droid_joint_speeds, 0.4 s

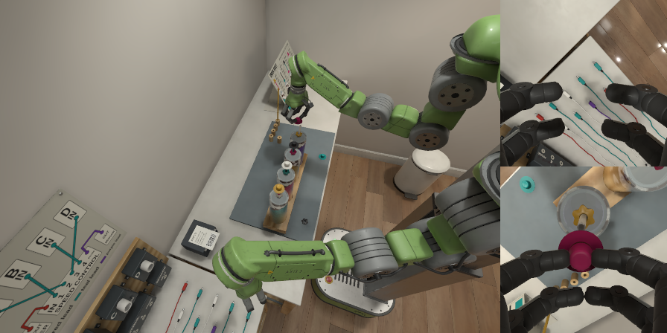R joints 11 -6 88 34 113 157 48, 521 -281 312, 0 0 -100, 60 80 0, 15, tips 19 -17 130, 18 13 130, -18 8 128, -18 -8 128. L joints 27 -3 86 33 65 -154 -7, 486 406 304, 0 0 -100, -71 71 0, 35, tips 18 25 130, 18 -25 130, -18 -25 130, -18 25 130. Torso joints 829. Base. Camera 388 485 1022, 27 -53 -81, -93 -34 -8

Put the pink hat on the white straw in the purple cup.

[-0.05, -0.19, 0.06, 0.13, -0.01, 0.01, 0.03, 1.00, 0.000, 0.000, 0.000, 0.000, 0.000, 0.000, 0.000, 0.000, 0.000, 0.000, 0.000, 0.000, -0.01, 0.02, -0.01, -0.01, -0.01, 0.00, 0.00, 0.72, 0.000, 0.000, 0.000, 0.000, 0.000, 0.000, 0.000, 0.000, 0.000, 0.000, 0.000, 0.000, 0.000, 0.000, 0.000, 0.000]
